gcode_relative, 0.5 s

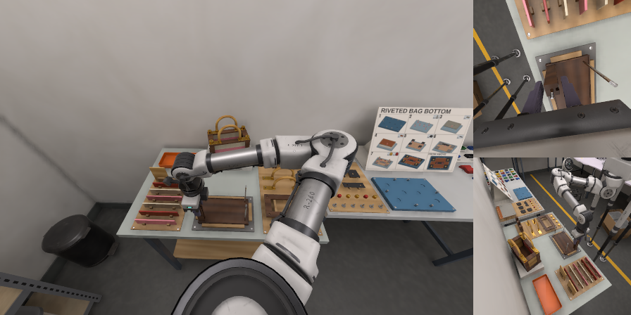R 552 154 107, 0 1 -100, 100 0 0, 34. Base. Camera 252 3 664, 71 3 -70, 4 -100 0

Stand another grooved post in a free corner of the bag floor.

G91 G1 X34.2 Y-36.6 Z61.1 A0.0 B0.0 C0.0 S40.5
